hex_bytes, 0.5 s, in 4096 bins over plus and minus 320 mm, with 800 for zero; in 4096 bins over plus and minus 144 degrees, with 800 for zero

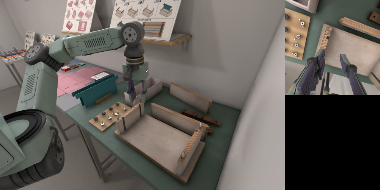R -35 310 466, 0 100 -1, 94 0 -34, 36. Base. Camera 478, -3 54 84, 100 5 0

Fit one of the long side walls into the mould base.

947ADA82780080455EB31800800800
